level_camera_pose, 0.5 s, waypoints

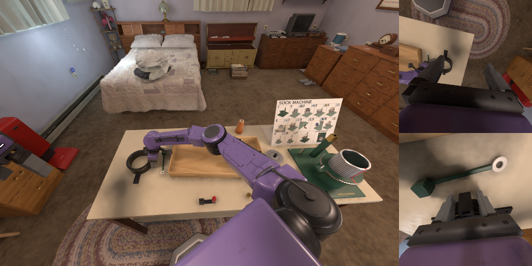R -271 704 422, -20 98 -1, 4 0 -100, 52. L -471 333 167, 0 100 0, -100 0 -9, 94. Base. Head -32 47. Camera 1483, 0 73 68, 100 0 0
R432676356480598499504500400052 L382583292500600500400500491094 B500500500 E500500

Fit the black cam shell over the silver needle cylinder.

R432677356479598499504500400012
